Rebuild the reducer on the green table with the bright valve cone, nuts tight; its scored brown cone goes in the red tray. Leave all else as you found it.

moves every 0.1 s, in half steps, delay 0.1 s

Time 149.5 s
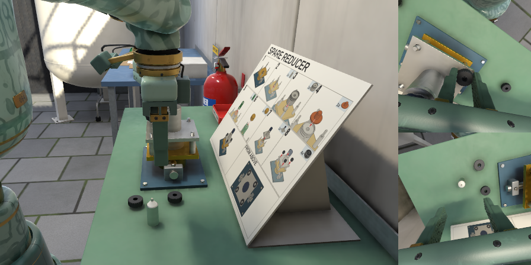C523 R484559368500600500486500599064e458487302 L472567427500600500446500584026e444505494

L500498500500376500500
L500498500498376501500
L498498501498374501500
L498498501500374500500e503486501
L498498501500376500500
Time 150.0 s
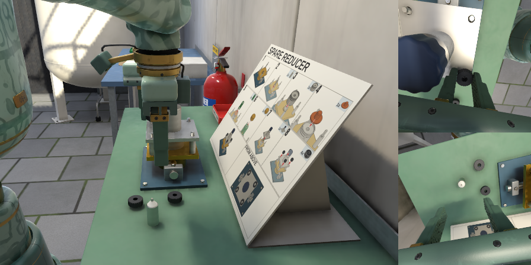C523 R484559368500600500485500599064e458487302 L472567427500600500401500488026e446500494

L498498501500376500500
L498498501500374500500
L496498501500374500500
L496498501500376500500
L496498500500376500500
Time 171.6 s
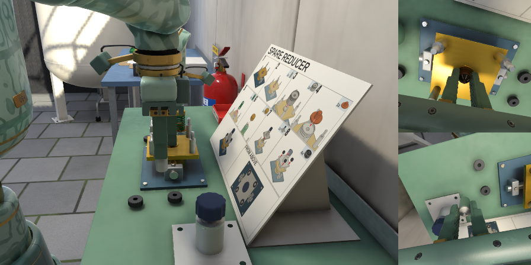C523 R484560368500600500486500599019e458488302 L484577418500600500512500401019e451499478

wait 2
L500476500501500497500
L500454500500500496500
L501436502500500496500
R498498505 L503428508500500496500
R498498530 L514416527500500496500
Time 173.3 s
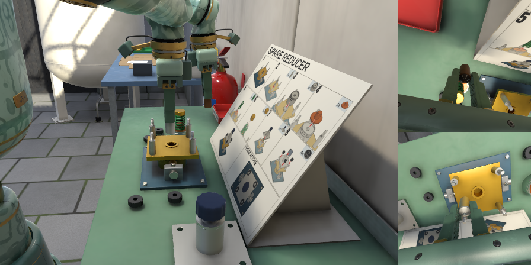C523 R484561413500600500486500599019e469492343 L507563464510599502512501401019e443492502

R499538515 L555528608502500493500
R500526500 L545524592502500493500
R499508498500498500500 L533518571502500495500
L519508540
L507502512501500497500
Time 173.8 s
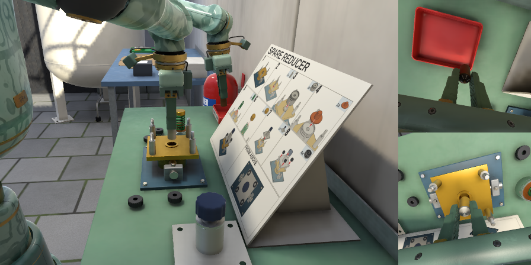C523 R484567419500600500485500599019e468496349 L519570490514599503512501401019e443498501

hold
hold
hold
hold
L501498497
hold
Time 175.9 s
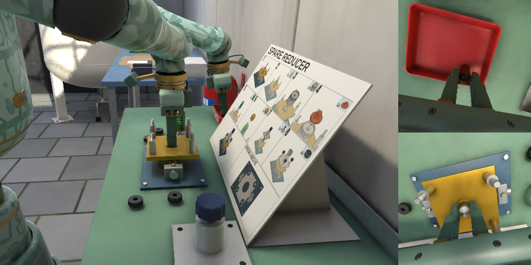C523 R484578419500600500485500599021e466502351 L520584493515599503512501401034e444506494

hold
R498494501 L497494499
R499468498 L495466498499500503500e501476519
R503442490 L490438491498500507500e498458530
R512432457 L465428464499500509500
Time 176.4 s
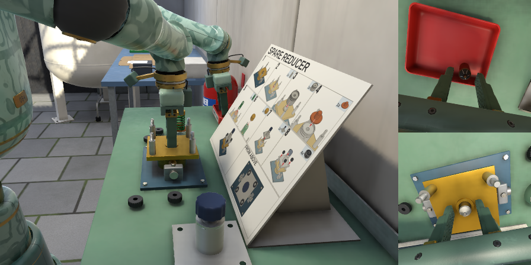C523 R484576419500600500485500599038e467501351 L520582493515599503512501401038e444504496

R520444422 L438438435499500509500
R530466395 L418458415499500509500
R532490384 L410480405497500510535
R535502381 L407492404497500510500
R535504381498502501526 L410494405497500510500
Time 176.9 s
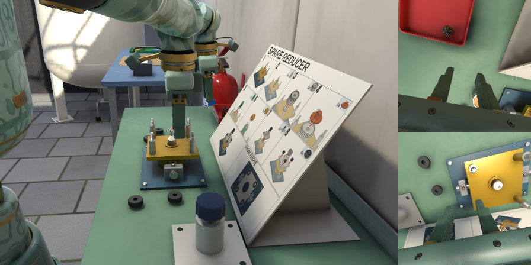C523 R490565399500600500485500599038e468493331 L505569476508600502512501401038e439495508

R535502381 L421494418498500511500
R535502381500500500500 L436496436497500510500
R535504381 L463498463498500507500
R533504386
R528502402 L497498497
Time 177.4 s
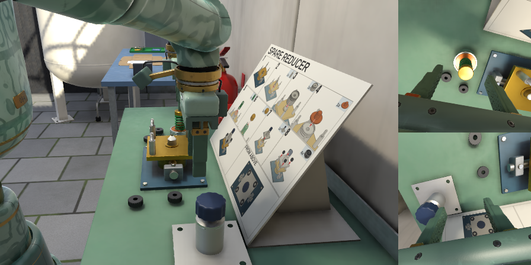C523 R498566371500600500485500599064e462490309 L487568459501600500512500401073e439493509

R522500426
R512500457
hold
hold
hold
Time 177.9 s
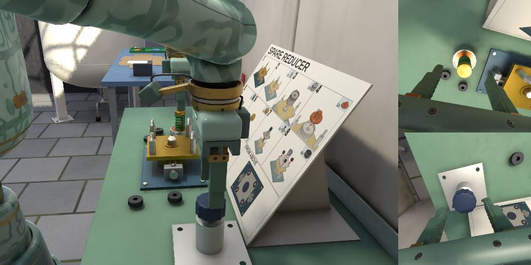C523 R504566351500600500485500599064e457490300 L487568458500600500512500401073e439493509

hold
L500534500
L500570500
L498590501e499546481
L498586501e499544481
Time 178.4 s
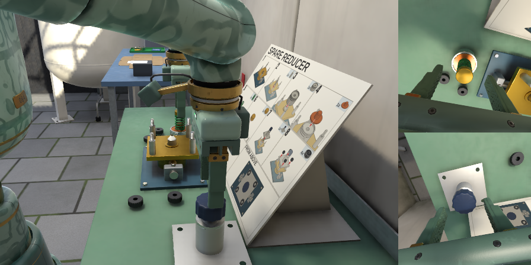C523 R504566351500600500485500599064e457490300 L487573458500600500512500401073e439497507

L498570501e498538484
L498550501e498528488
L500524500
hold
hold
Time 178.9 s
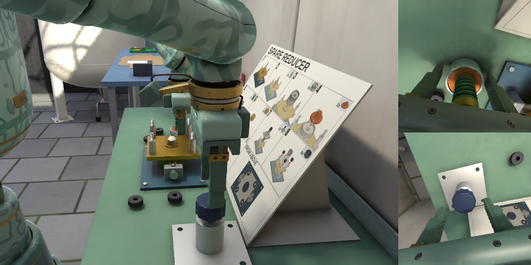C523 R504566352500600500485500599064e457489300 L487591458500600500512500401073e439505503

L498498501500500500460
L498498501500500500460
L498500501500500500460
L500500500500500500490
L499500498500500500490
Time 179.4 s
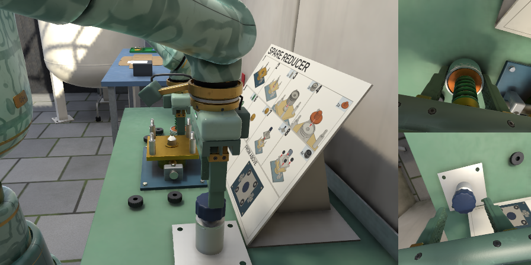C523 R504566352500600500485500599064e457489300 L487591458500600500512500401056e439505503

L499500498500500500490
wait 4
L500476500
L499452496
L501424487
L499412473
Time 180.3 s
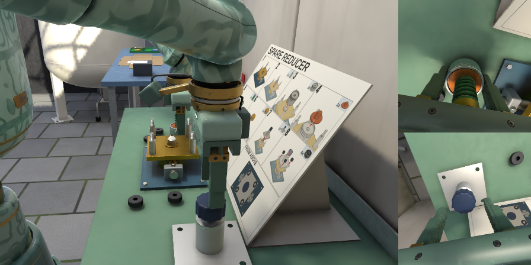C523 R504566352500600500485500599064e457489300 L487589458500600500512500401056e439503504

R497498499 L499412456
L497424439
L496436425
L496446419
L494452415
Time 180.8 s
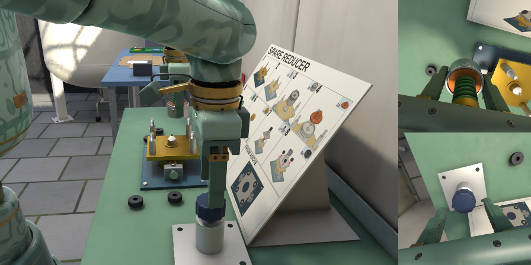C523 R504566352500600500485500599064e457489300 L486568446500600500512500401056e444493501

L494454415
L492460415
L494470419
L495504434
L496534455
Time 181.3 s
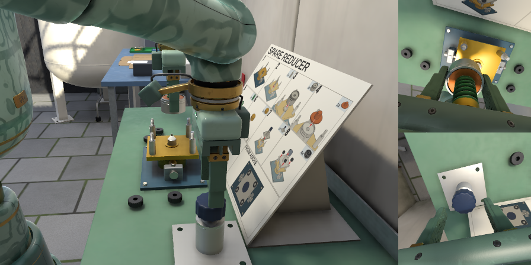C523 R504566352500600500485500599064e457489300 L485559426500600501512501401056e451487486

L496550478
L497544492497500499500
L498526501
hold
hold
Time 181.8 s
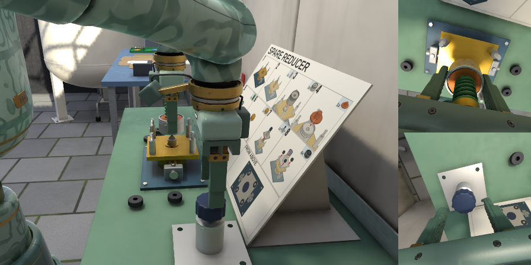C523 R504566352500600500485500599064e457489300 L484568418500600500512500401056e452494480

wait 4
L498496501
hold
hold
R498514501 L498504501
R499530498 L497512499
R499546498 L497520499
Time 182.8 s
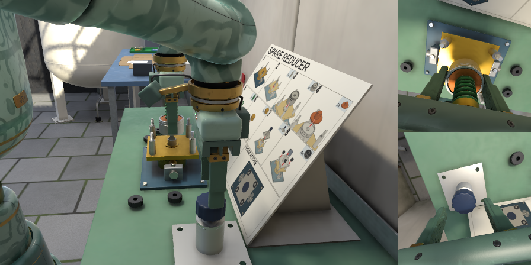C523 R504567352500600500485500599064e457490301 L484569418500600500512500401056e452494480

R497556499 L498524501
R497558499 L498528501
R500554500 L498528501
R500544500 L498516501
R497532499
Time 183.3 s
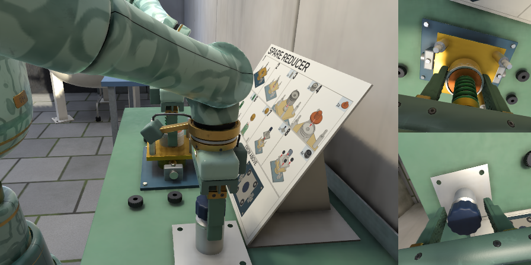C523 R504581351500600500485500599064e457497304 L484576418500600500512500401056e451499479

R500518500 L498504501
hold
hold
R500498500500500500460
R499498498500500500460
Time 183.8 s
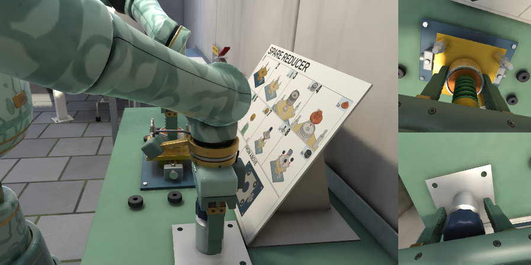C523 R504586352500600500485500599064e457500305 L484576418500600499512499401056e451499479

R500498500500500500460
R498498501500500500490
R498498501500500500490
R498498501500500500490
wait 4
R500498500 L500500500
L503498501
L501498504
L500498504
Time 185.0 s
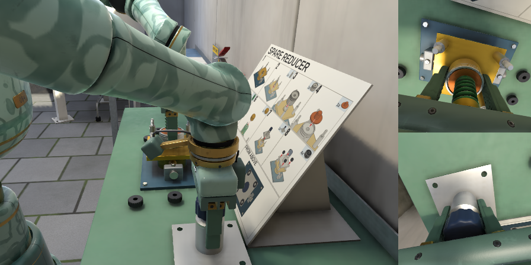C523 R504586351500600500485500599044e457500305 L484576418500600500512500401056e451499479

L498498505
L495498504502500499500
L494498500
L493498498
L496498495
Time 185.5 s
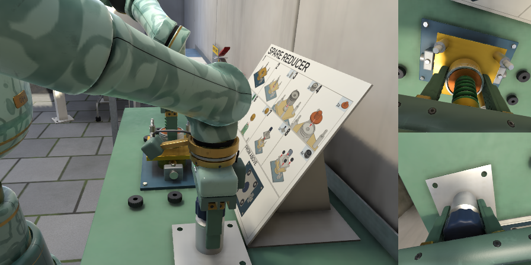C523 R504586351500600500485500599044e457500305 L484576418500600500512500401056e451499479

L500498496
L503498497
L506498498
L505498502
L502498506
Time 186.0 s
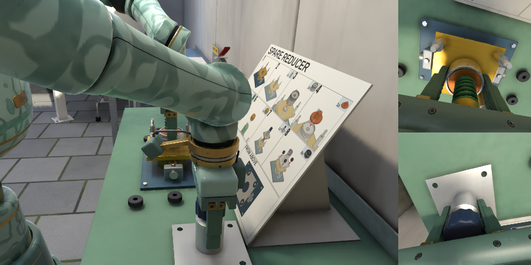C523 R504586351500600500485500599044e457500305 L484576418500600500512500401056e451499478

L498500505
L496504501
hold
hold
L496484500
L496466500
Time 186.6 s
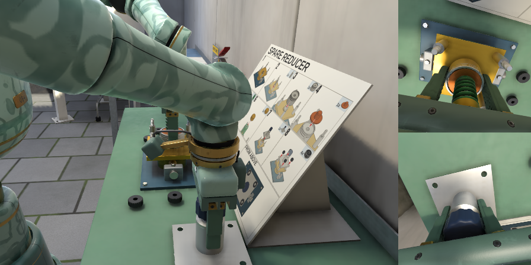C523 R504586351500600500485500599044e457500305 L485576418500600500512500401056e451499478

L498450501
L498452501
L500466500
hold
hold
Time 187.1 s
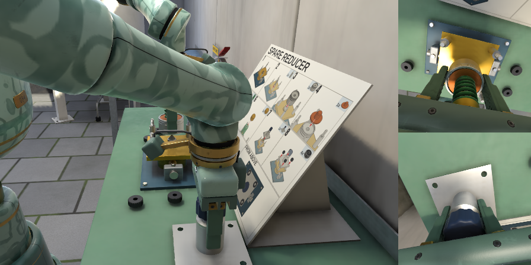C523 R504586351500600500485500599044e457500305 L484568418500600500512500401056e452493480

L497496499
L497498499
L497506499
L497518499
L497524499
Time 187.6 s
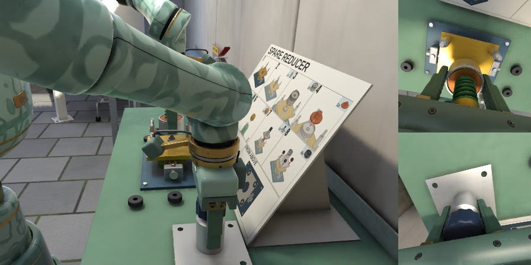C523 R504586351500600500485500599044e457500305 L484569418500600500512500401056e452494480

L498526501
L498528501
L498528501
L498518501
hold
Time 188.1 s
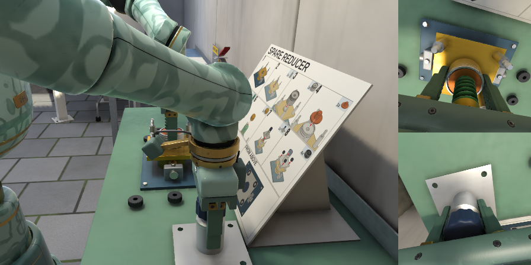C523 R504586351500600500485500599044e457500305 L484577418500600500512500401056e451499478

hold
L498502501500500500517
hold
hold
hold
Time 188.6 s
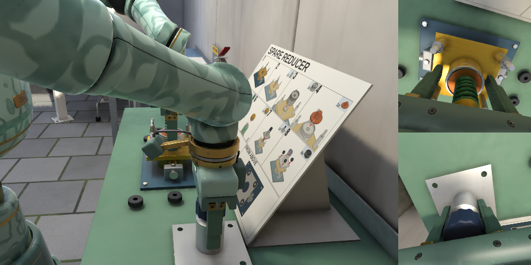C523 R504586351500600500485500599044e457500305 L484577418500600500512500401073e451500478

R499482503 L498482501
R496454506 L498454501500498500500
R491426529 L498422501500494500500
R481410564 L497396503500490500500
R473414595 L486396520500484500500
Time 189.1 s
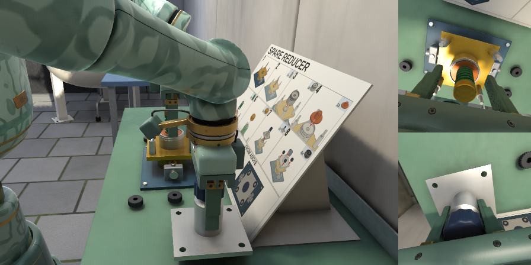C523 R503577355500600500485500599044e458496304 L484566418500600500515500401073e452494480

R468422610 L472416551500474500500
R465432613 L458460577500456500500
R465432613e531470567 L450508591500434500500
R467434612e529468573 L447546594499420503462
R466434611e525472578 L447564594499416503500
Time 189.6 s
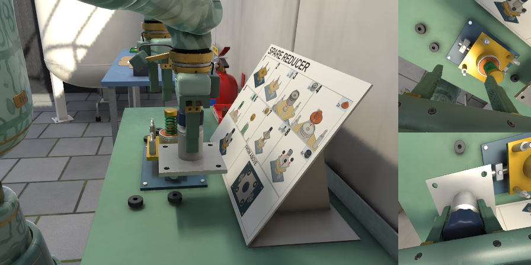C523 R495559382500600500485500599044e465489316 L476555434501600500552500414073e448481495

R466434611e521472582 L452576584500430500500
R466432611e517468586 L461588568500458500500
R467442606e511474588 L470592547501480502500
R469456601e504480592 L484582527500490500500
R475488577e500498568 L493558511502494499500
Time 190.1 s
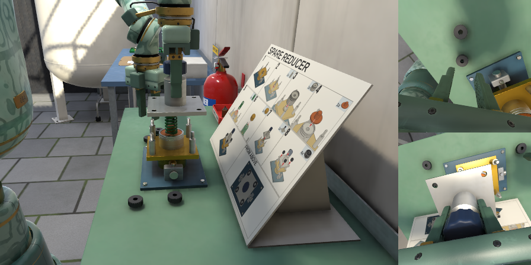C523 R486545411500600500485500599044e470482338 L466577452499600500583500444035e438490511

R485522542e498518541 L498526501
R493538511e499526513
R499520498e500512504
Re501502497
hold
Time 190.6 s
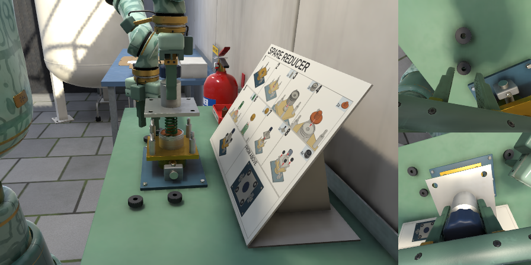C523 R484550419500600500485500599044e470485348 L466582452500600500584500446035e437495510

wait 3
R499494498 L497498499
R499492498
hold
R497492499
hold
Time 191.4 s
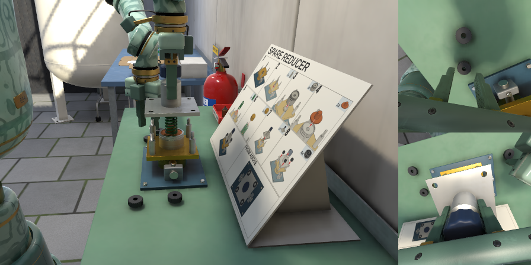C523 R484549418500600500485500599044e470485348 L466582452500600500584500446035e437495510

R497496499 L497502499500502500500
R498502501 L497522499500518500500
R498512501500498500500 L496542500500530500500
R498518501 L496546500500524500500
R497522499 L497536499
R497526499 L500520500499502498500
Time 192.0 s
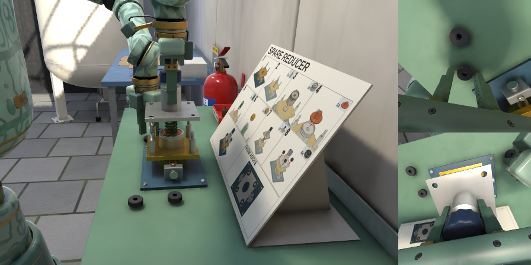C523 R484553419500600500484500599044e470487348 L465589452499600500575501434035e437499509

R497526499 L498506501499502498465
R497514499
R498500501 L497498499500500500500
hold
hold
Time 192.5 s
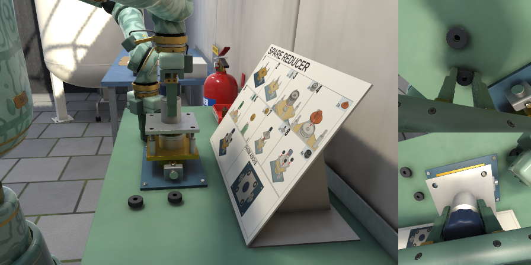C523 R484559419500600500484500599044e469490348 L465592452500600500574500433026e437501508

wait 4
R498492501
hold
hold
R498500501500502500500 L499472503500498500500
R498506501500504500500 L500444506
R497510499 L507416519500494500500
R497512499 L511402534500490500500
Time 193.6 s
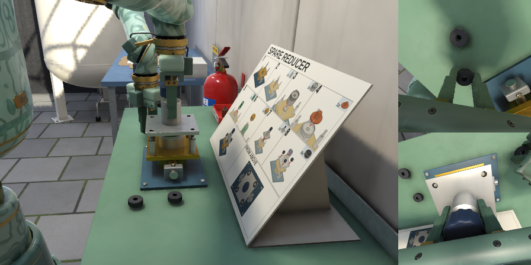C523 R484561419500600500486500599044e469491349 L466584453500600500575500434026e437498510

R498514501 L516394549500486500500e478426538
R498516501 L518400555501482502500
R497508499 L516416549501484502500
L512436538501488502500
L506464523500492500500
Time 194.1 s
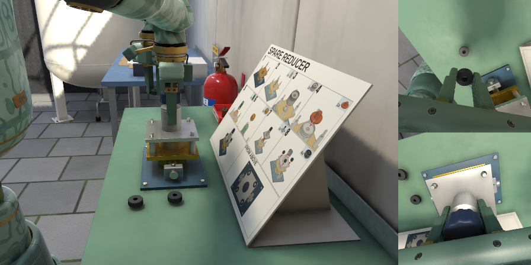C523 R484564419500600501486499599044e469493349 L470560465500600500583500444026e431482519

L503486508
hold
hold
hold
hold
hold
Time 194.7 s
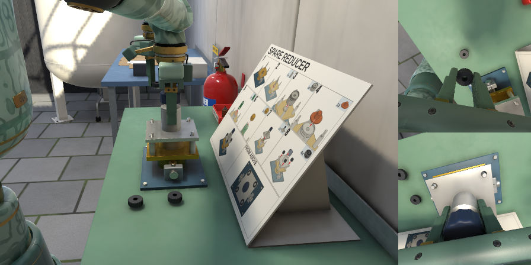C523 R484564419500600501486499599044e469493349 L471557467500600500584500446026e429479521

L501500502
hold
hold
hold
R497490499
R498474501
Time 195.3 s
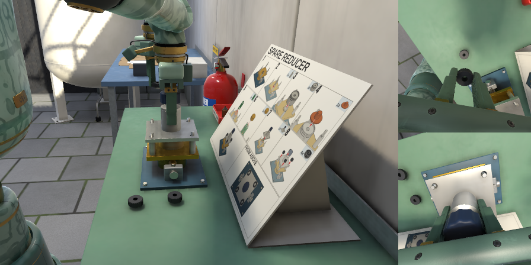C523 R484564419500600501486499599044e469493349 L471558467500600500584500446026e429479521

R498462501
R498460501
R497472499
hold
hold
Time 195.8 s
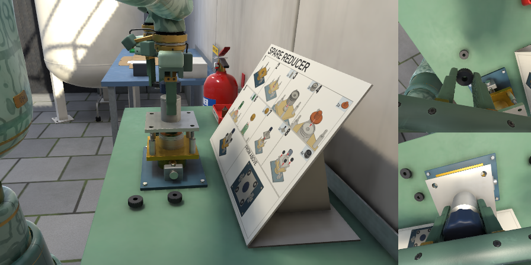C523 R484558419500600500486500599044e469490349 L471557467500600500584500446026e429479521

hold
R498502501
R498510501
R498514501
R500512500
